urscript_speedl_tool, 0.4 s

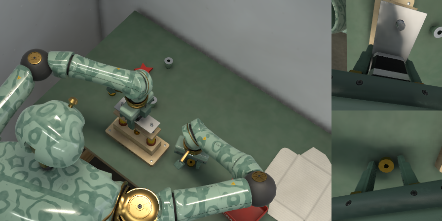R 151 1564 709, 1 100 0, -93 1 37, 42. L -32 1431 795, 0 100 0, 60 0 80, 48. Base. Camera 1578, 4 86 50, 100 -4 0

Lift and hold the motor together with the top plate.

speedl(in_tool([-0.002, -0.001, 0.000, 0.00, 0.00, 0.00]), a=5) # right
rq_move(158) # right
speedl(in_tool([0.000, 0.000, -0.039, 0.00, 0.00, 0.00]), a=5) # left
rq_move(168) # left
set_base([0.000, 0.000, 0.000])
